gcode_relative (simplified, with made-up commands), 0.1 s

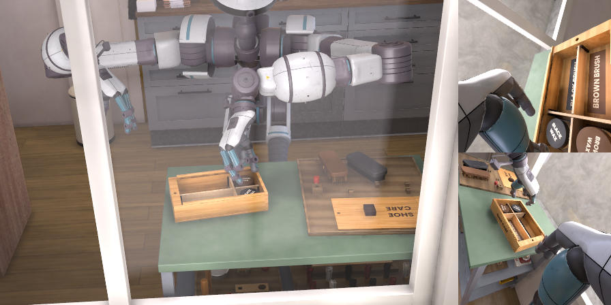R 661 -330 206, 0 0 -100, 58 82 0, 119, tips 21 -14 152, 30 130 154, 6 130 155. L 769 73 104, 18 38 -91, -90 45 0, 34, tips 22 -20 153, 21 -96 154, 8 -54 91. Camera 2318 293 1002, -87 -15 -47, -15 99 -4

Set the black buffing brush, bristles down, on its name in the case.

T1 G91 G1 X0.1 Y0.1 Z0.0
T2 G91 G1 X0.4 Y0.3 Z-0.1 A0.0 B0.0 C0.0 S35.0
T2 M100 (middle) 0.0 0.2 1.2
